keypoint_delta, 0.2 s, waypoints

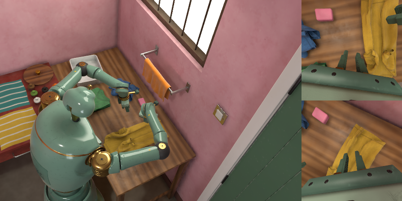R 168 1549 1100, 11 95 30, 93 0 -36, 22. L 25 1539 1177, 21 98 3, 10 1 -99, 24. Base. Camera 1672, 9 77 63, 99 -12 0

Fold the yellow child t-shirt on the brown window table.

R494496503486498502490499513 L497502527512496497519496497 B500500500
